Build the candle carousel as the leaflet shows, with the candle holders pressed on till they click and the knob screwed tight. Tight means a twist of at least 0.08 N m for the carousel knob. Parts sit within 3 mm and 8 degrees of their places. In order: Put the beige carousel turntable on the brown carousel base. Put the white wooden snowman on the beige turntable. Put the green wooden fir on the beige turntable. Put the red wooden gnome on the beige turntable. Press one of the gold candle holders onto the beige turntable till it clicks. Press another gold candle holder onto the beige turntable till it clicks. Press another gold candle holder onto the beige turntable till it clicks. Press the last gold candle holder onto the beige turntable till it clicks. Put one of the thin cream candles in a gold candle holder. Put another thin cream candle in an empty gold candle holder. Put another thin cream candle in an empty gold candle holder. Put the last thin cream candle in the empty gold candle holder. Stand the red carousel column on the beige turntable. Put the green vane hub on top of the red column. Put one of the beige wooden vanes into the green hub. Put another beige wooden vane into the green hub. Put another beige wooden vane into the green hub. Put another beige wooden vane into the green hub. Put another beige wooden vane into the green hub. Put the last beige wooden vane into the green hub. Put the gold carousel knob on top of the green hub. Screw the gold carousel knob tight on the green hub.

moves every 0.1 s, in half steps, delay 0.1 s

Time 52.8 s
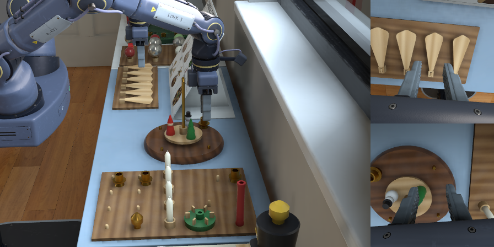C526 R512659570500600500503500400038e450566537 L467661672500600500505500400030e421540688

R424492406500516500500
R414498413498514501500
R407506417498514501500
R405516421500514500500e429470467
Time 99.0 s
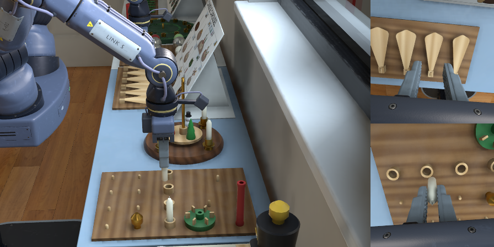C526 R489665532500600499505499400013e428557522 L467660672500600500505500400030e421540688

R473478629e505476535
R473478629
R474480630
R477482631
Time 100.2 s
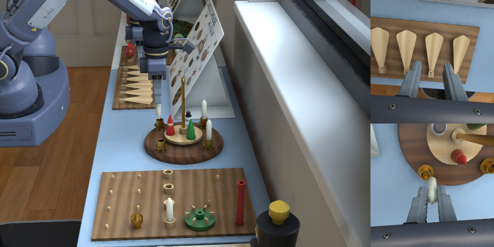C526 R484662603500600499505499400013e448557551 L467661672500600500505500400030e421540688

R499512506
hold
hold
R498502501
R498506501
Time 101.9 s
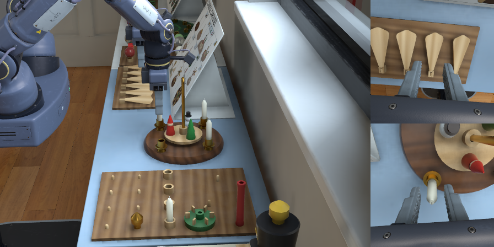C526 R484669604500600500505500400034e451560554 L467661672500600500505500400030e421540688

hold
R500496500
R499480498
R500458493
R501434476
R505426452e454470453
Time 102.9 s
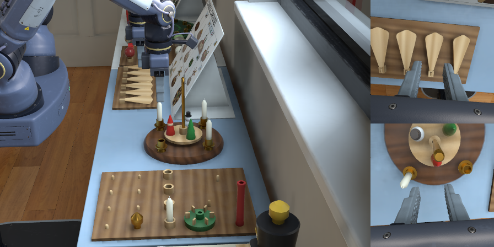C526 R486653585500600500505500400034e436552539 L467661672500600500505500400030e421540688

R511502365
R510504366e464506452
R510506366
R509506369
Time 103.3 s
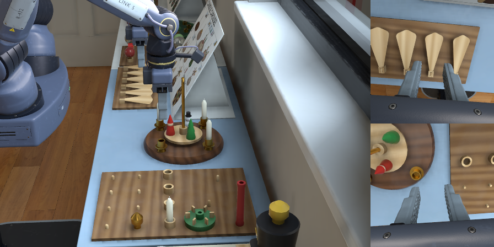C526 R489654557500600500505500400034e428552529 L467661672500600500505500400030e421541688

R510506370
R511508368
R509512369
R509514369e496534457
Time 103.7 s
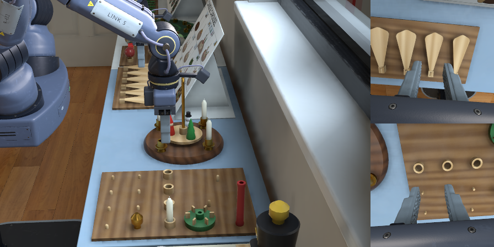C526 R491656529500600500505500400034e425556522 L467660672500600500505500400030e421540688

R508518374
R507524380
R507528399
R506530423
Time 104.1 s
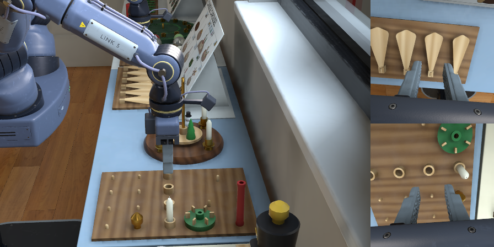C526 R493660503500600500505500400034e426564514 L467660672500600500505500400030e421540688

R503528456
R500524478
R498512494
hold
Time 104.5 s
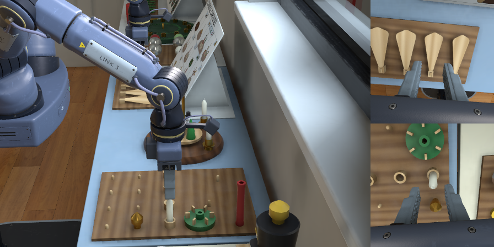C526 R494666494500600500505500400034e428569511 L467660672500600500505500400030e421540688

hold
R498498501
R498500501
R499510503
R498522504
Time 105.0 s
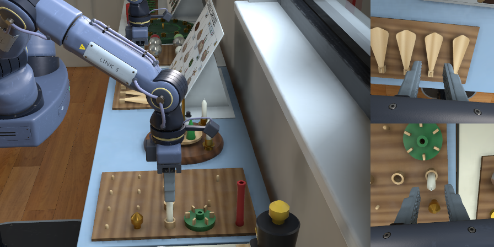C526 R494667494500600500505500400034e428569511 L467660672500600500505500400030e421540688

R498534504
R497536502
R497530502
R497520502
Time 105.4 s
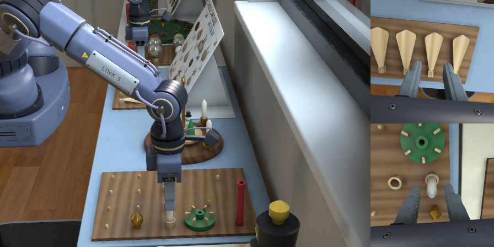C526 R494674495500600500505500400034e430572510 L467660672500600500505500400030e421540688

R498510501
hold
hold
R498496501500500500476
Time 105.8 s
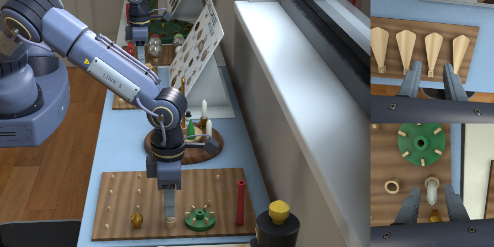C526 R493676495500600500505500400034e430573510 L467660672500600500505500400030e421540688

hold
hold
hold
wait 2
R498496501
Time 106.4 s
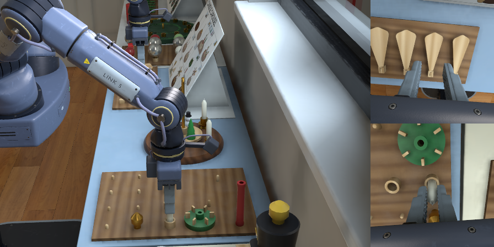C526 R494676495500600500505500400013e430573510 L467660672500600500505500400030e421540688

R498480501
R499464503
R498460504
R497468502
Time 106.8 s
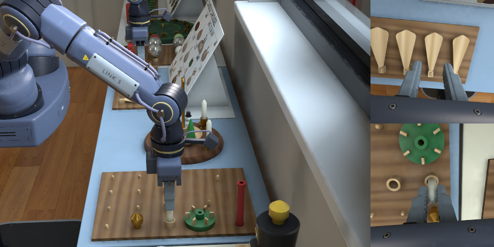C526 R494671495500600500505500400013e429570511 L467660672500600500505500400030e421540688

R498482501
hold
hold
hold
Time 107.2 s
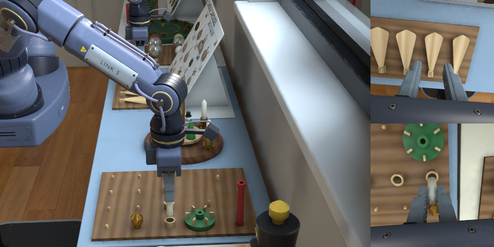C526 R494669495500600500505500400013e428569511 L467660672500600500505500400030e421540688

R496494519e496496500
R492490543
R491484575
R489480602
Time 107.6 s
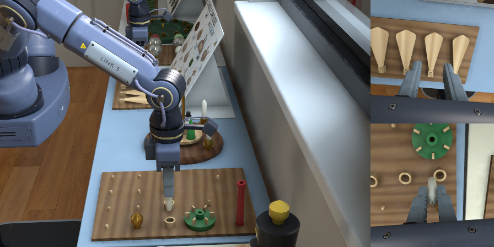C526 R493667503500600500505500400013e427566513 L467660672500600500505500400030e421540688

R488478619
R486476627
R486476627
R487478629e507474533
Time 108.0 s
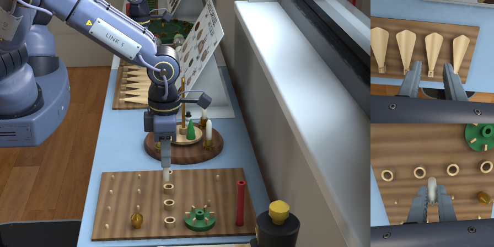C526 R490663528500600499505499400013e427557522 L467660672500600500505500400030e421540688

R487480629e510482531
R486482630
R486488627
R486494623
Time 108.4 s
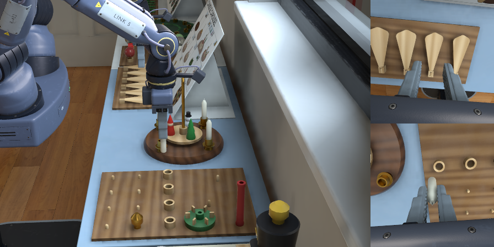C526 R488659555500600500505500400013e431553530 L467660672500600500505500400030e421540688

R489506602
R490516582
R494522546
R495522522
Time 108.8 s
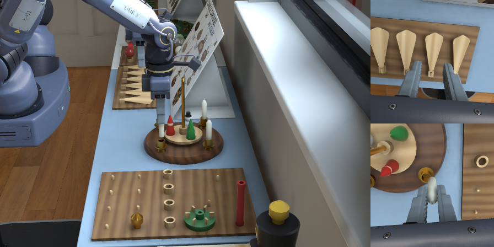C526 R486662572500600500505500400013e437554536 L467661672500600500505500400030e421540688

R497512507
hold
hold
R498500501
R498504501
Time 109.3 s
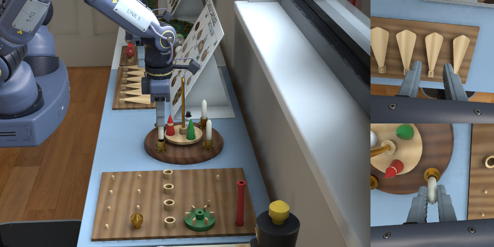C526 R486664573500600500505500400013e438555537 L467660672500600500505500400030e421540688

R498512501
R497518499
R499522498
R500520500
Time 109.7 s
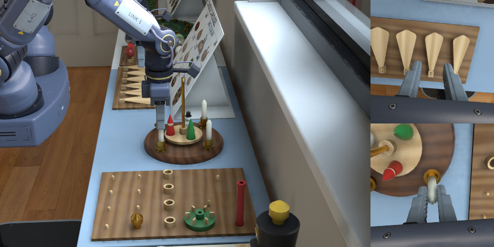C526 R486668573500600500505500400013e440556537 L467660672500600500505500400030e421540688

R498512501
hold
hold
hold
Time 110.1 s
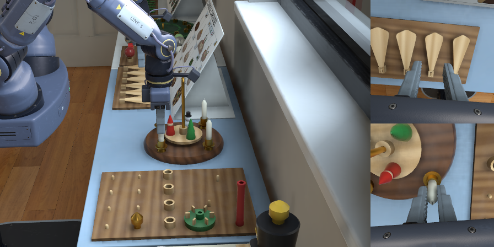C526 R486669573500600500505500400013e441557537 L467661672500600500505500400030e421540688

R500500500500500500521
hold
hold
hold
hold
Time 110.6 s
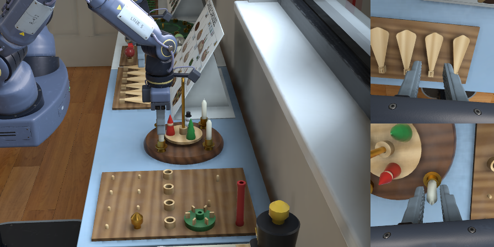C526 R486670573500600500505500400034e442557537 L467661672500600500505500400030e421540688

R497498499
R497494499
R499480498
R501462494e479488490
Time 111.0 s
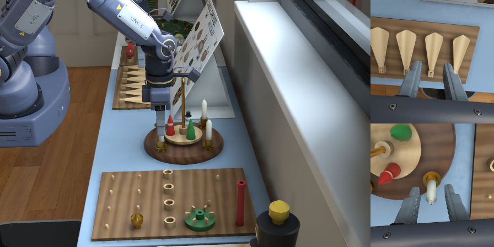C526 R486668573500600500505500400034e441557537 L467661672500600500505500400030e421540688

R509436480501500497500e463480483
R518424460
R530430436501500497500
R542448414500500496500
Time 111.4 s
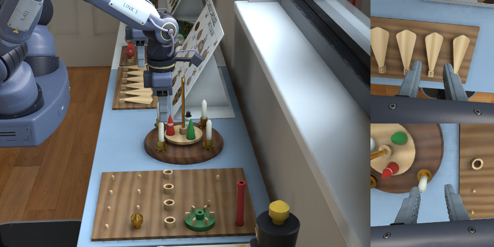C526 R490654565502600500505500400034e432552533 L467660672500600500505500400030e421540688

R549470398500500493500
R555484392500500493500
R556494386501500490500
R556500386501500490500
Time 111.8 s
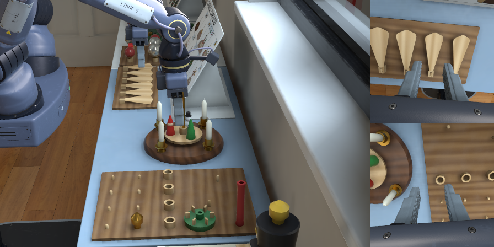C526 R502650543507600501505501400034e430555527 L467661672500600500505500400030e421541688

R554502387501500490500e511538462
R556504391498500489500e517544463
R560506389498500489500
R558508394501500490500
